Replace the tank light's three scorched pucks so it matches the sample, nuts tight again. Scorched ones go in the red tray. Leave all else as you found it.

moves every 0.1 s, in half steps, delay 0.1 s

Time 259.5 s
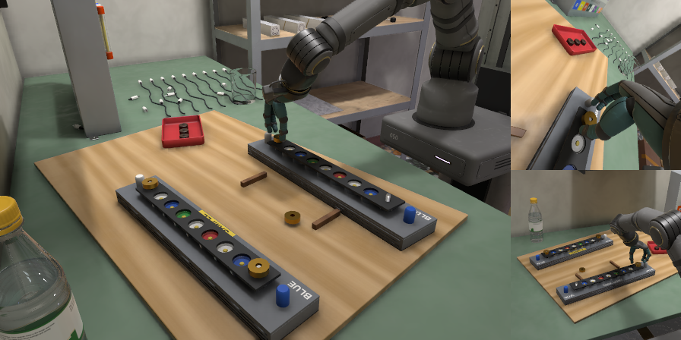C528 R510581448499600500461500592042t512512604i517566605m503567605e589506456

R504484434500446500500
R506494424500426500500
R505498420500412500500
R507500419500402500500
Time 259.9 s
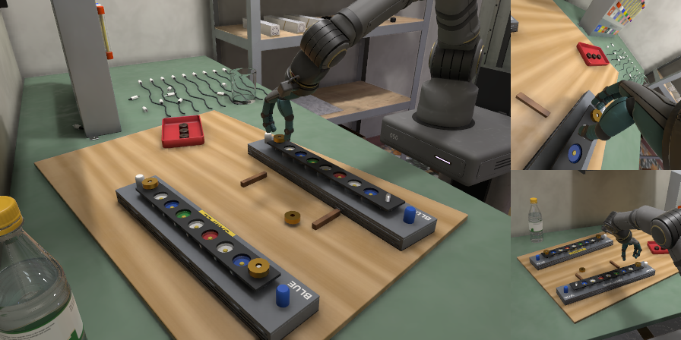C528 R510577437499600500436500577043t512511604i517567605m504567605e593503456

R507500419500394500500
R507498421500390500500
R505498422500386500500
R505500422500386500500
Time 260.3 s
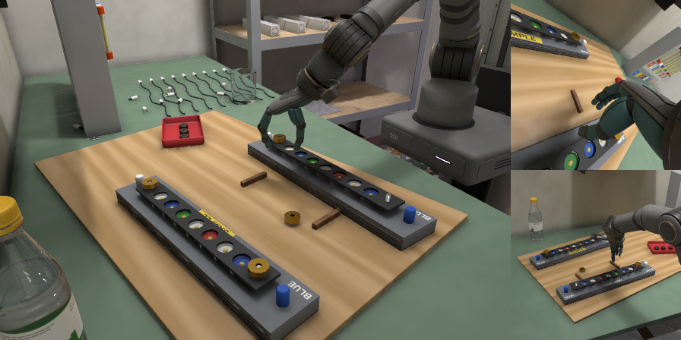C528 R512577422500600500403500523043t512511604i517567605m504567605e596499461

R503500422500388500500
R503500422498394500500
R503498420498402498500
R503500420498414498500
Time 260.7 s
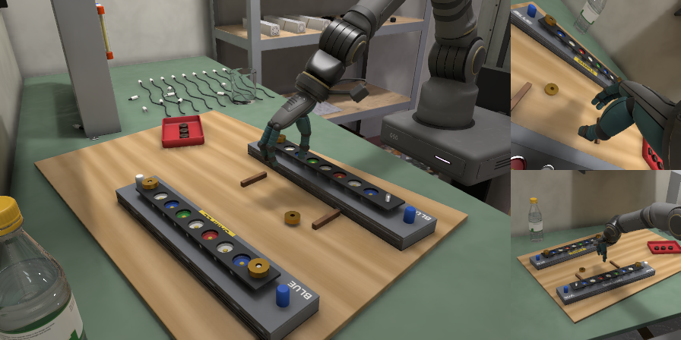C528 R513577407500600502411501455043t512511604i517567605m504567605e590499467

R503506422498426498500
R504528430496448500500
R503550442496470500500
R502564462
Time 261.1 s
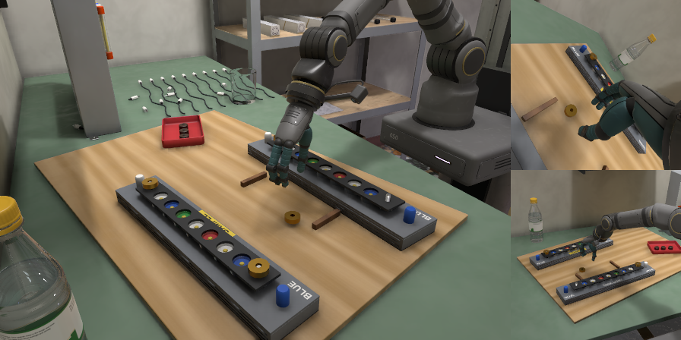C528 R514579393500600501442500419043t512511604i517567605m504567605e578506470

R501560478
R502540494
R500518500
hold
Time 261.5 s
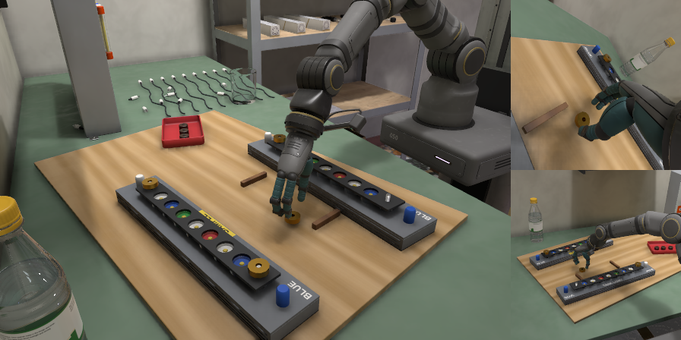C528 R514589387500600500446500416043t512511604i517567605m504567605e573513466

hold
hold
R498510502t500505500i500496500m500495500
R498520504502500498500
R498528504t500505500i500495500m500495500
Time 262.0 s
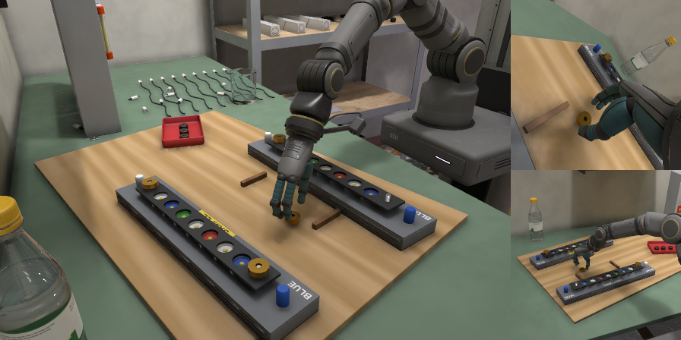C528 R514590387499600500446499416041t512512604i517566605m504566605e573513466

R498524502t500504500i500496500m500495500
R500514500t500504500i500496500m500495500
R500506500t500504500i500496500m500495500
Rt500504500i500496500m500495500
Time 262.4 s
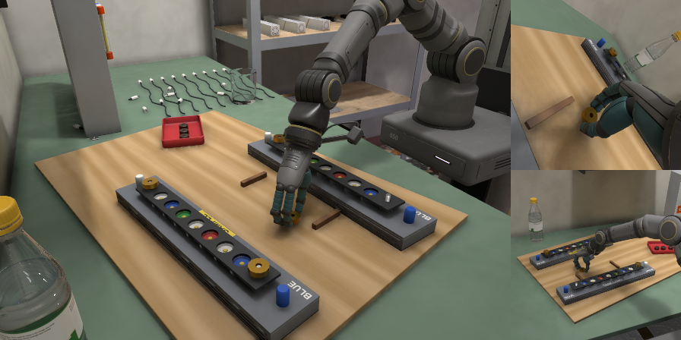C528 R514595388500600501446501416030t512518604i517560605m504559605e572515465

Rt500504500i500496500m500495500
Rt501500500i500496500m500497500
Rt500501499i500501500m500499499
Rt500507499i500499500m500498499
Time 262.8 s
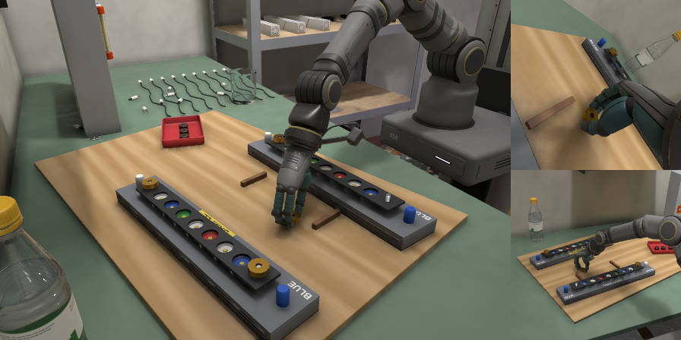C528 R514595388500600501446501416024t513519605i517556605m504555606e572515465

R500498502t500512498i500496499m500497499
R500490502t501514497i500493498m500496498
R500476502t501512497m500495498
R502450500t500512497i500492498m500493498
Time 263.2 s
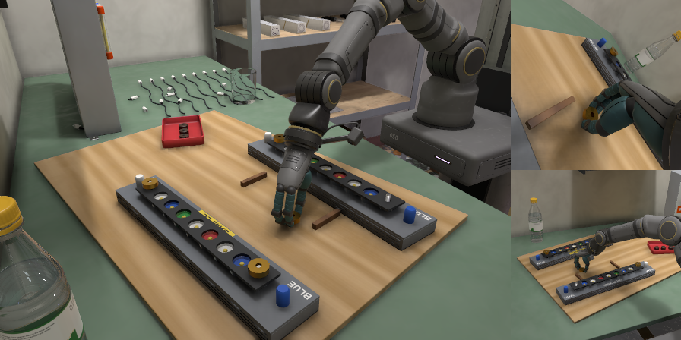C528 R514595388500600501446501416022t513522604i518556605m504556606e572515466

R506428500t500510498i500494499m500494499
R516418501500494500500t500508498i499495499m500495499
R526424502500486500500
R538442504500466500500
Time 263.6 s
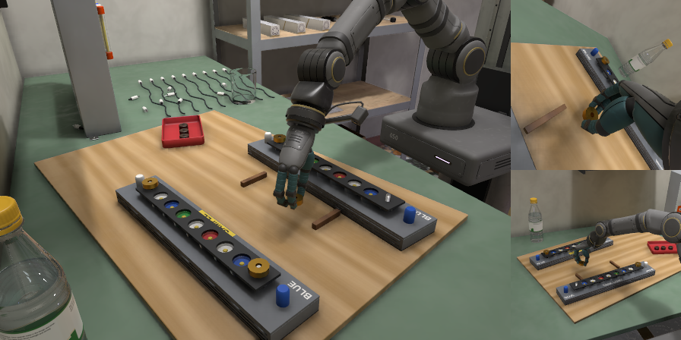C528 R515584388500600501446501416021t513521605i518556605m503555606e575510467

R546460501500444500500t500509498i500495499
R552480503500424500500
R554490501500412498500t500511497i500494498
R558498503500402498500t500512497i500493498m501495498e449550523
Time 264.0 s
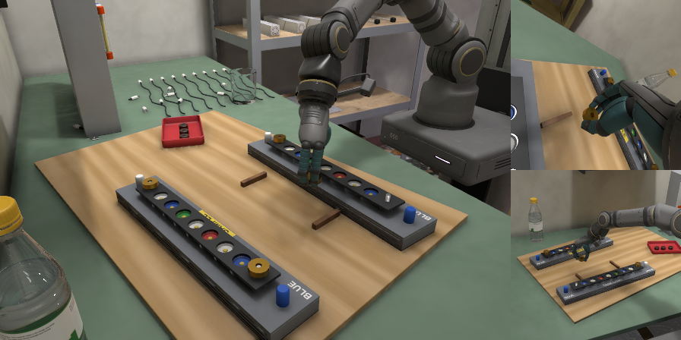C528 R523575388500600501473501404022t513521604i518556605m503555606e574508474

R558498503500396498500t500513497m501494498
R558500503500392498500
R558500503500390498500
R558502501500390498500
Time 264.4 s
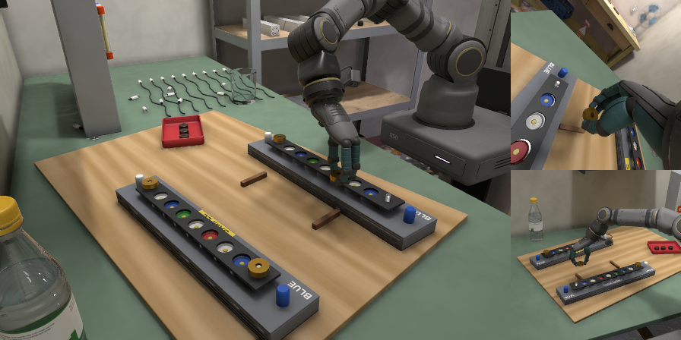C528 R534575388499600501535501406021t512521604i518556605m504555606e566517475

R558502503500392500500
R560502503500398500500
R560500503500406500500
R556500501502420498500
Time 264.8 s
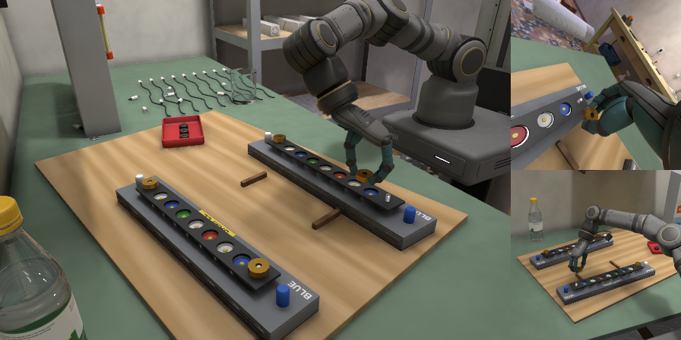C528 R544575388499600500586501448021t512522604i518556605m504555606e565527464

R548502501502434498500
R532502502502458500500
hold
hold
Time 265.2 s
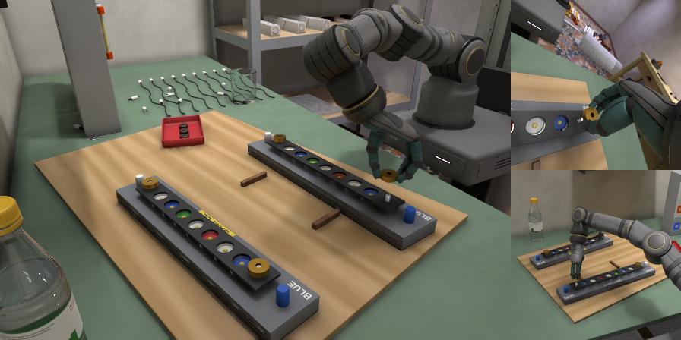C528 R553575388500600500599500489021t512522604i518556605m504555606e569532454

hold
hold
R500508498500500498500
R498518494
R498524494
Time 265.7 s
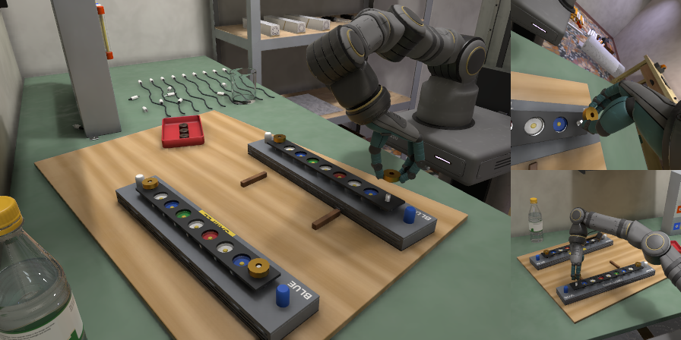C528 R554576388500600500600500491021t512522604i518556605m504555606e569532453

R498524498
R498522502
R498520502t502513497i499493498m500494497
R498516502
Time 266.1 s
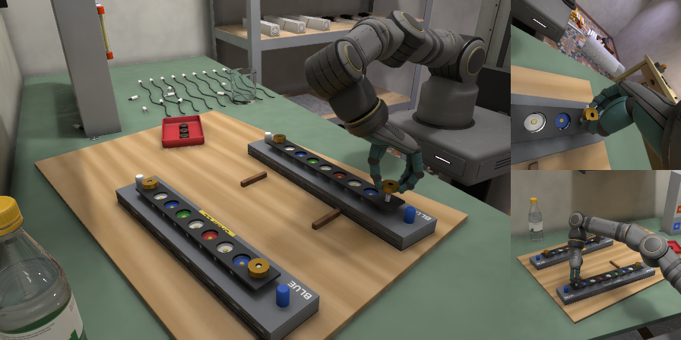C528 R553580388500600500600500492021t512522604i518556605m504555606e569535452

R500514502
R500510502500504500500
R500504502500508500500
R500500502500518500500
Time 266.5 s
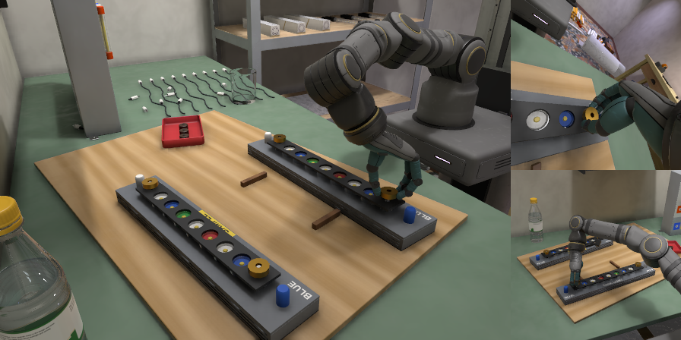C528 R553583388500600500600500491021t513521605i518555605m504554605e568535453

R500500502500530500500
R500500500500556500500
R500500500498580500500
R500500500498602500500e488428603
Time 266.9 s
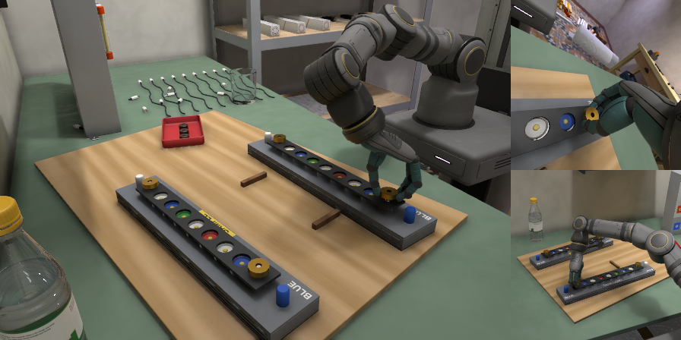C528 R553583387500600501596500473021t513521605i518555605m504554605e566531459

R500500502498612500500
R500500500500618498500
R502500500500618498500t500513497m500495499
R500500500498614500500
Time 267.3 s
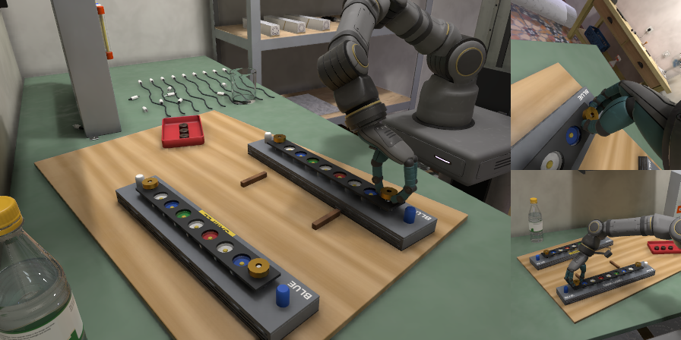C528 R554583387500600500559500419021t513521605i518555605m504554605e566517476

R502502500498608500500
R500502500500596500500
R500502500500584500500
R500500500500574500500
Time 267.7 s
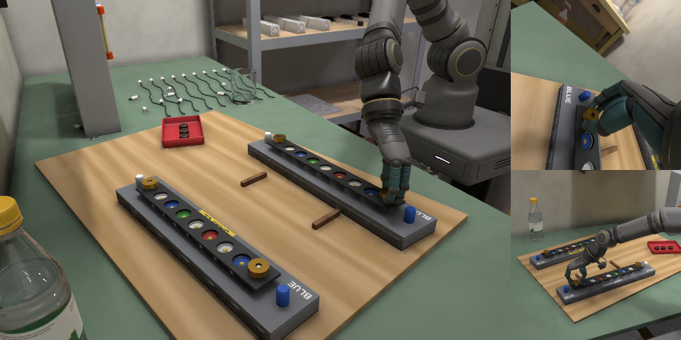C528 R554583387500600500494500400021t512522604i518555605m503555606e580501478

R500500500500570502500
R500500498500568500500
R500500498500568500500
R498500498500568500500
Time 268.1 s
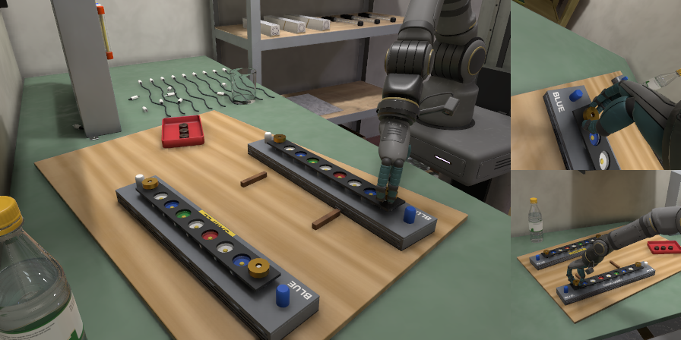C528 R554583387500600500451500413021t512522605i518556605m503555606e597495469

R498500498502572502500
R498500498502578502500
R498500498502588502500
R498500498502600502500
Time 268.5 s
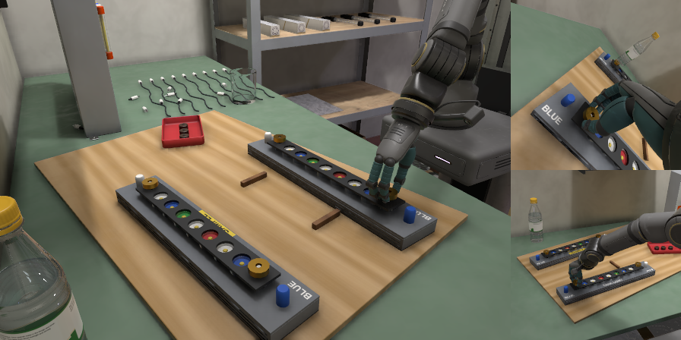C528 R553583387501600500418501443021t512522605i518556605m503555606e609495460

R498500498502612502500
R498498498502618502500
R498500500502620502500
R498500500502620502500
